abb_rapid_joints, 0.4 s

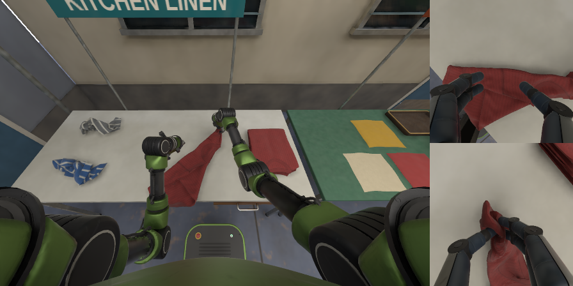R joints -16 36 63 14 -59 141, 736 -40 887, 15 -14 -98, -67 -74 0, 0, tips 0 -12 143, 12 3 146, -12 3 145. L joints -1 -2 131 15 -88 134, 502 219 982, 24 24 -94, 71 -71 0, 60, tips 0 40 145, 12 -38 146, -12 -38 147. Torso joints 637. Base. Head 0 55. Camera 106 0 1632, 57 0 -82, 0 -100 0
T_ROB_R: MoveAbsJ [-15.6,35.5,62.5,13.9,-58.6,140.7], vmax, fine, tool0;
T_ROB_R: g_MoveTo 0.0;
T_ROB_R: Set_thumb [0.0,-11.7,143.0];
T_ROB_R: Set_index [11.5,2.7,146.4];
T_ROB_R: Set_middle [-11.5,3.2,145.2];
T_ROB_L: MoveAbsJ [-1.2,-1.6,131.2,14.9,-87.8,133.8], vmax, fine, tool0;
T_ROB_L: g_MoveTo 60.5;
T_ROB_L: Set_thumb [0.0,39.7,145.0];
T_ROB_L: Set_index [11.5,-37.7,146.4];
T_ROB_L: Set_middle [-11.5,-38.0,146.6];
Set_torso [637.4];
Set_base [0.0,0.0,0.0];
Set_head [0.0,55.0];

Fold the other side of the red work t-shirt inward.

T_ROB_R: MoveAbsJ [-17.6,40.0,54.7,13.0,-54.8,141.9], vmax, fine, tool0;
T_ROB_R: Set_thumb [0.0,15.0,126.6];
T_ROB_R: Set_index [11.5,-22.2,131.4];
T_ROB_R: Set_middle [-11.5,-17.3,133.2];
T_ROB_L: MoveAbsJ [-1.1,-1.5,131.1,14.9,-87.8,133.8], vmax, fine, tool0;
T_ROB_L: Set_thumb [0.0,40.1,145.0];
T_ROB_L: Set_index [11.5,-37.8,146.3];
T_ROB_L: Set_middle [-11.5,-38.1,146.5];
Set_base [-11.8,-18.5,-0.1];
Set_head [0.0,54.8];
